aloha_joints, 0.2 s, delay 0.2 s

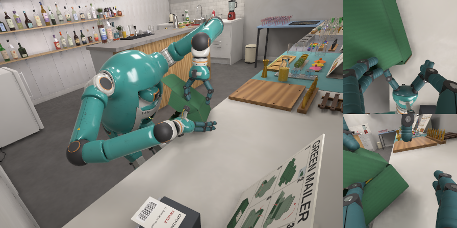R joints 63 63 -31 109 127 -49 36, 480 -45 878, -2 96 -28, 99 -2 -12, 126, tips 0 -78 144, 12 74 146, -12 74 147. L joints 146 50 -93 99 -58 77 76, 456 -6 956, -4 -12 -99, 100 1 -4, 78, tips 0 49 145, 12 -50 147, -12 -41 146. Torso joints 344. Base. Camera 915 -679 1326, -60 65 -47, 77 63 -11
[2.554, 0.870, -1.629, 1.725, -1.006, 1.342, 1.318, 0.62, 0.000, 0.049, 0.145, 0.012, -0.050, 0.147, -0.012, -0.041, 0.146, 1.093, 1.094, -0.534, 1.902, 2.220, -0.856, 0.633, 1.00, 0.000, -0.078, 0.144, 0.012, 0.074, 0.146, -0.012, 0.074, 0.147, 0.344, 0.000, 0.000, 0.000]

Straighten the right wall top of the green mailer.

[2.502, 0.806, -1.645, 1.614, -0.978, 1.380, 1.269, 0.74, 0.000, 0.049, 0.145, 0.012, -0.052, 0.146, -0.012, -0.073, 0.144, 1.126, 1.070, -0.546, 1.826, 2.234, -0.886, 0.646, 0.95, 0.000, -0.055, 0.151, 0.012, 0.074, 0.146, -0.012, 0.074, 0.146, 0.343, 0.000, 0.000, 0.000]
